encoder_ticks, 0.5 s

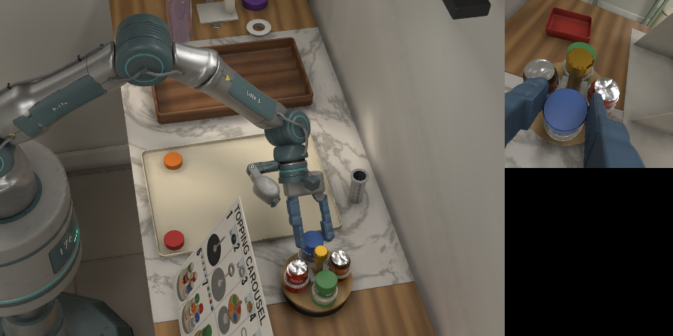R joints -20 51 85 -60 56 -57, 707 50 123, 32 -65 -68, -89 -46 2, 46. Torso joints 246. Base. Camera 806 -996 1589, -13 63 -76, 97 23 3
1825,2627,3015,1362,2691,1398,46,246,0,0,2048

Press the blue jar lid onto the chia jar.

1825,2640,3014,1354,2685,1411,44,246,0,0,2048
